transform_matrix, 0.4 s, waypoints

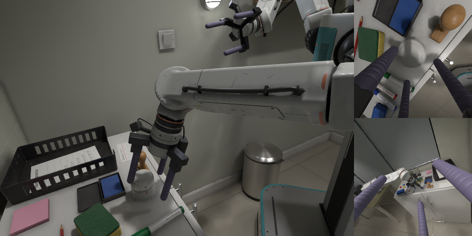R 456 138 374, 49 87 -7, 83 -44 33, 116. L 580 517 50, 30 16 -94, 0 -99 -17, 90. Camera 368 868 407, 32 -85 -42, -95 -32 -7
right matrix: -0.255 0.833 0.491 0.456 0.222 -0.443 0.868 0.138 0.941 0.331 -0.072 0.374; gripper: 0.116
left matrix: 0.953 -0.001 0.303 0.580 -0.053 -0.985 0.162 0.517 0.298 -0.171 -0.939 0.050; gripper: 0.090

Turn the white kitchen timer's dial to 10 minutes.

right matrix: -0.256 0.833 0.491 0.456 0.222 -0.444 0.868 0.138 0.941 0.331 -0.071 0.373
left matrix: 0.953 0.000 0.303 0.588 -0.051 -0.986 0.159 0.516 0.299 -0.167 -0.940 0.050
